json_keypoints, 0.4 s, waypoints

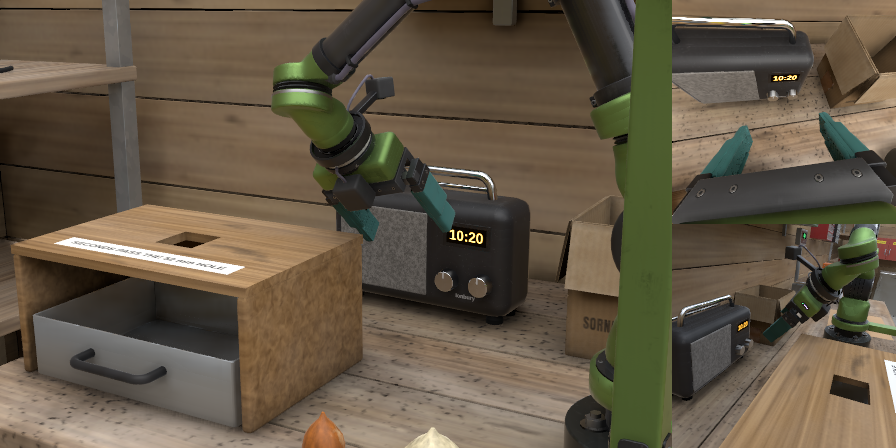R 337 -158 155, -21 -64 -74, -97 4 24, 94. Camera -169 811 431, 51 -82 -25, -85 -52 -2
{"arm": {"points": [362.7, -82.2, 244.1, 392.3, -160.9, 141.3, 282.2, -156.0, 168.6]}}

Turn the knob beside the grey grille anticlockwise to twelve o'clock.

{"done": true}
